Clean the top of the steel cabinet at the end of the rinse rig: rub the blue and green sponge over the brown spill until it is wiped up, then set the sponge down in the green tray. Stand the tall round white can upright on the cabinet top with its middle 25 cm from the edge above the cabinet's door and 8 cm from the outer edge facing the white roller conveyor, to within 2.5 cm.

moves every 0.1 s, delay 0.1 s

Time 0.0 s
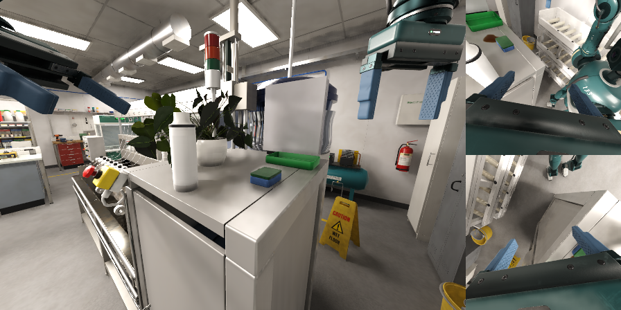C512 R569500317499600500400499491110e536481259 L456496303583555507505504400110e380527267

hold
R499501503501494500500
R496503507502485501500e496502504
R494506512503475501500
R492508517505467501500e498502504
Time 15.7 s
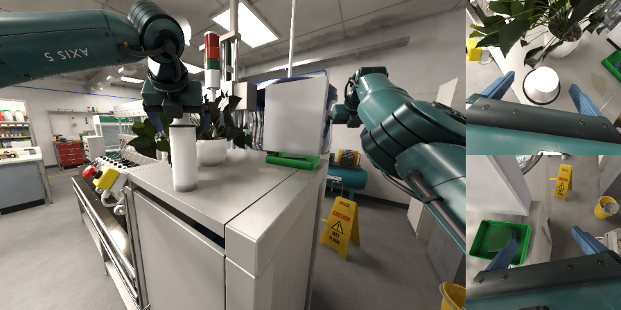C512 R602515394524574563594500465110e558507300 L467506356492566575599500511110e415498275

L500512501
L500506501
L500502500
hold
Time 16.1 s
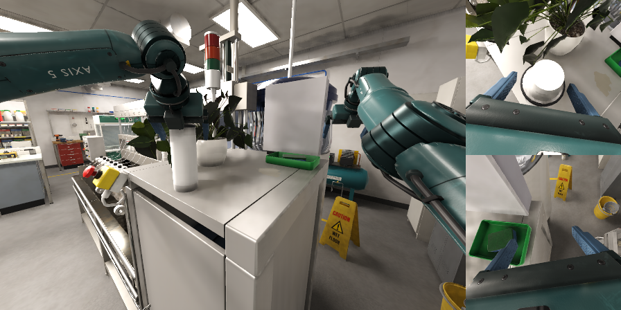C512 R602515394524574563594500465110e558507300 L467510357492566575599500511101e413500276

hold
hold
hold
L500500500500500500460
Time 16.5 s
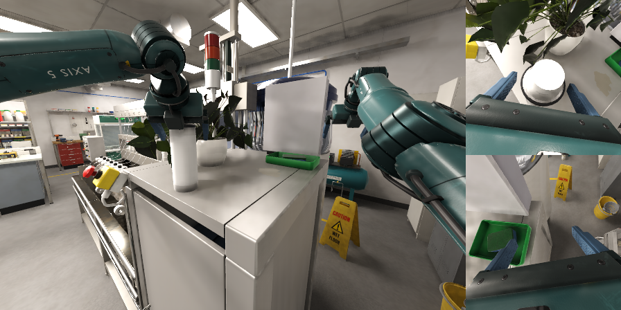C512 R602515394524574563594500465110e558507300 L467510357492566575599500511101e413500276

L500500500500500500460
L500500500500500500460
L500500500500500500460
L500500500500500500462
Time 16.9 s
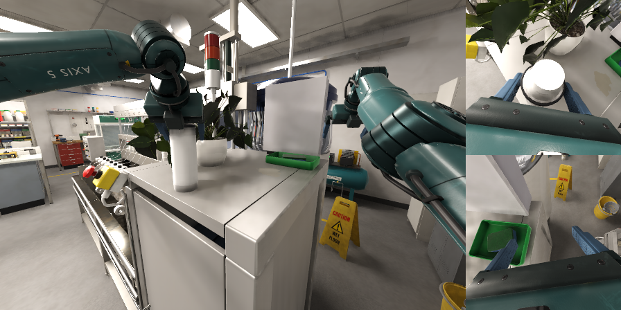C512 R602515394524574563594500465110e558507300 L467510357492566575599500511076e413500276

hold
hold
hold
hold
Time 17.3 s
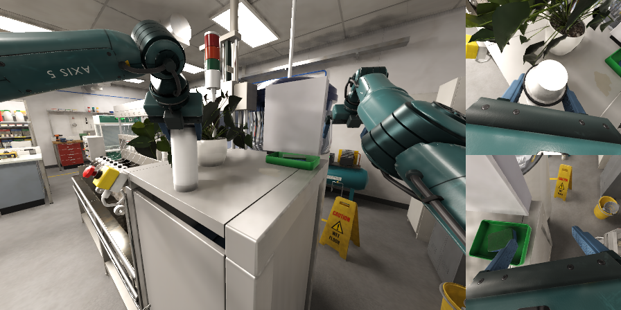C512 R602515394524574563594500465110e558507300 L467510357492566575599500511066e413500276

hold
L502492501
L505485501500502500500
L516483502499505500500
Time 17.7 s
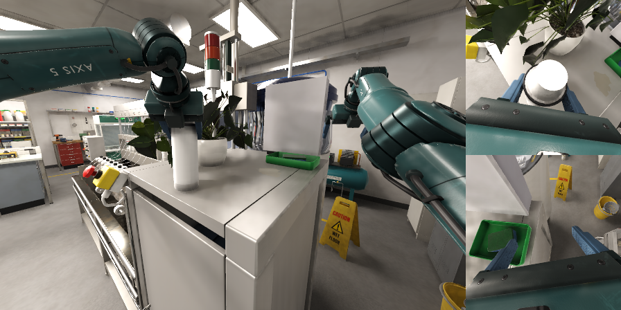C512 R602515394524574563594500465110e558507300 L467508357492566575599500511066e413500276

L530487503498509500500
L544493505498514500500
L553497508498517500500e532501511
L557499508498518500500
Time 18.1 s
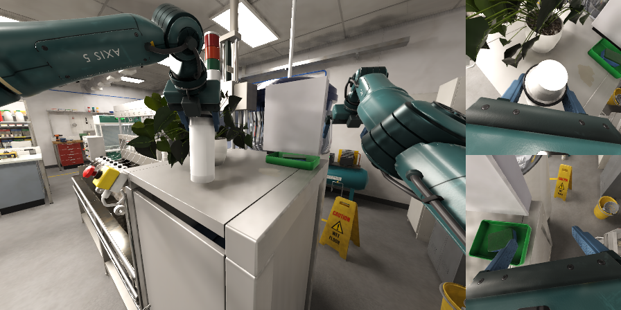C512 R602515394524574563594500465110e558507300 L482504359504569573600500494066e422499279

L558499507499519500500
L558499507500519499500
L558498508501519499500
L558498508503519499500
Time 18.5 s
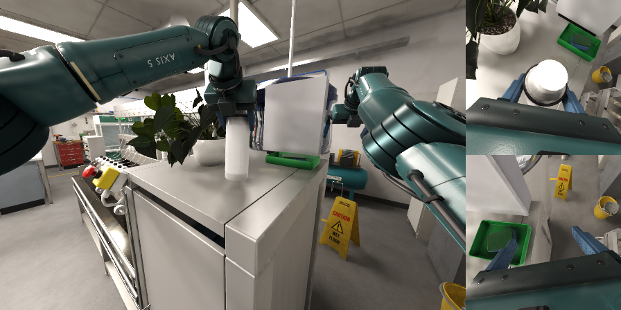C512 R603515394524574563594500465110e558507300 L507504362524570567594499466066e439501284

L557498507504518498500
L547499505503514498500
L535501504503511498500
L522506503502507499500
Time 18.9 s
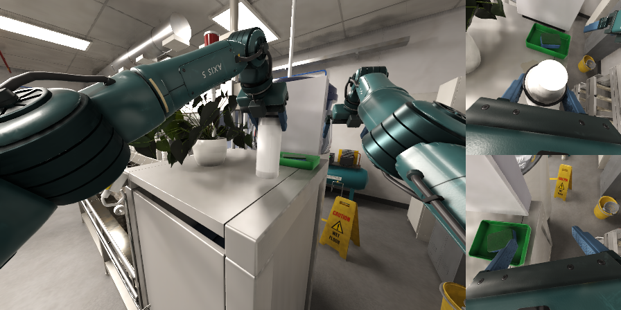C512 R602515394524574563594500465110e558507300 L530505365541567562583500445066e459507286

L511511502502504499500
L504511500
L500509500
L500505499
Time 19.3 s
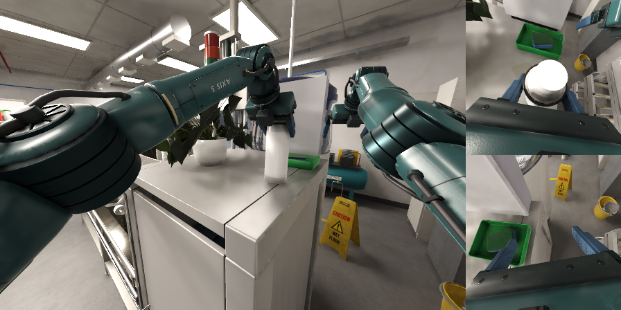C512 R602515394524574563594500465110e558507300 L535509366546565561580500440066e461510287

hold
hold
hold
L500500499499500500520
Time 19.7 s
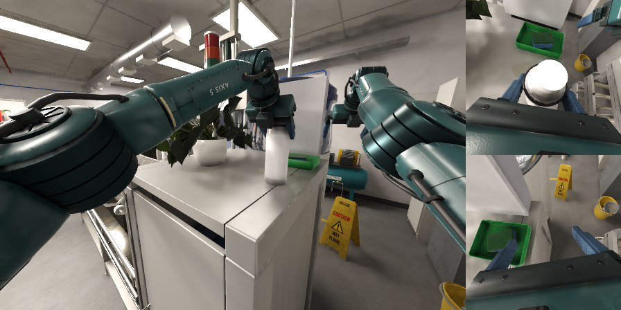C512 R602515394524574563594500465110e558507300 L535510366546565561580500440066e460510288

hold
hold
hold
hold
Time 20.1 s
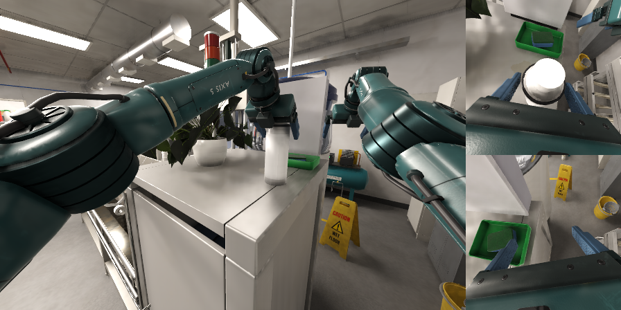C512 R602515394524574563594500465110e558507300 L535510365546565560580499440086e460510288

hold
L498497498500500500524
L496490494
L492482490
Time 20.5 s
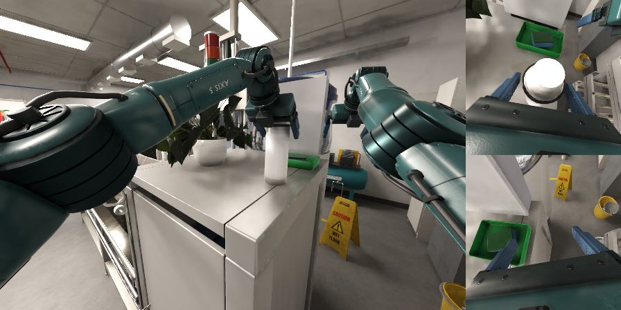C512 R602515394524574563594500465110e558507300 L534509365545565560580500440093e460510288

L489476486
L487470483
L485465480
L485465480
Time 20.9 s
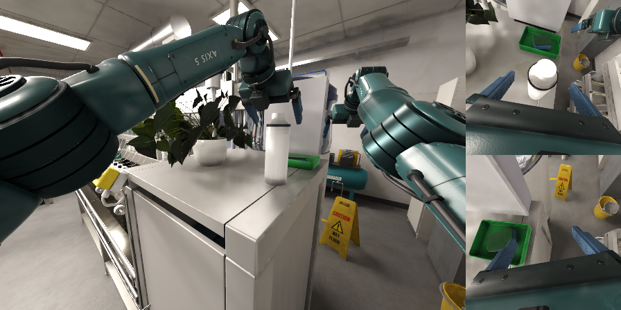C512 R602515394524574563594500465110e558507300 L529498358546565560580499440110e457505285

L488471483
L492481489
L497492495
hold
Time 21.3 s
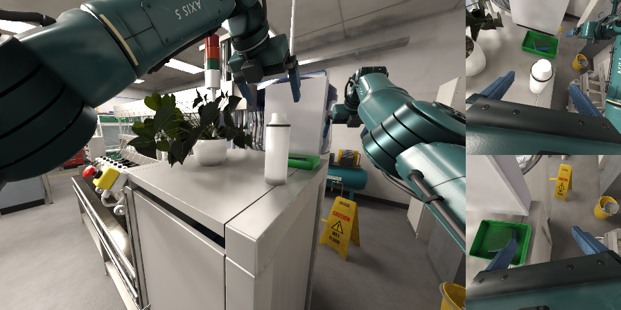C512 R602515394524574563594500465110e558507300 L524487352546565560580499440110e456499280

L500500501
hold
hold
hold
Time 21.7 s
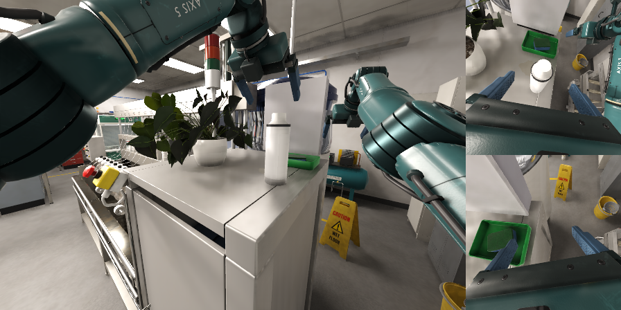C512 R602515394524574563594500465110e558507300 L524487352546565560580499440110e457499280

hold
hold
hold
hold
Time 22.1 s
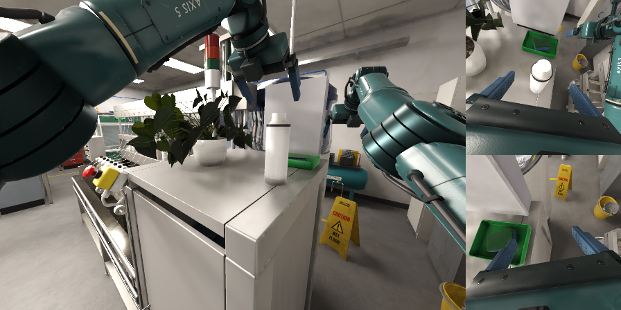C512 R602515394524574563594500465110e558507300 L524487352546565560580499440110e457499280

hold
hold
hold
hold
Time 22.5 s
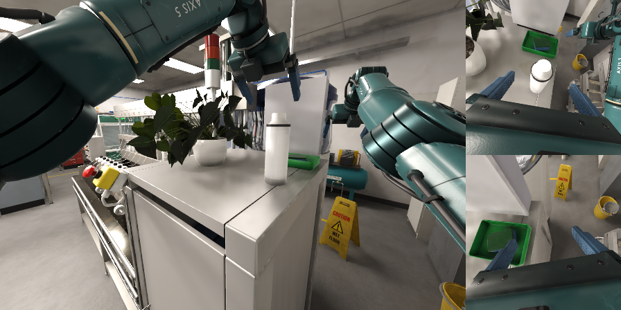C512 R602515394524574563594500465110e558507300 L524487352546565560580499440110e457499280

hold
hold
hold
hold
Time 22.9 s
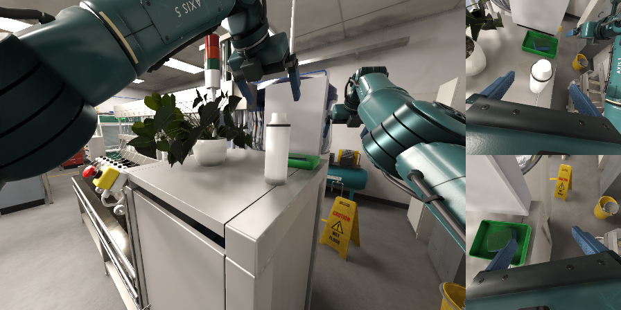C512 R602515394524574563594500465110e558507300 L524487352546565560580499440110e457499280

done
